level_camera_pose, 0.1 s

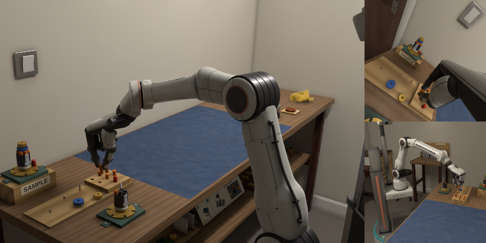R -243 592 1274, -4 100 3, -85 -5 53, 0, tips 21 51 176, 23 80 179, 9 63 94, -14 59 83, -31 58 75. Base. Camera 703, 1 33 95, 100 -3 0
R439648568496600503415495553000t500500500i500500500m500500500r500500500l500500500 B500500500

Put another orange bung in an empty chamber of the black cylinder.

R447644558497600502413496549000t500508498i501493497m500500496r500501497l500501497
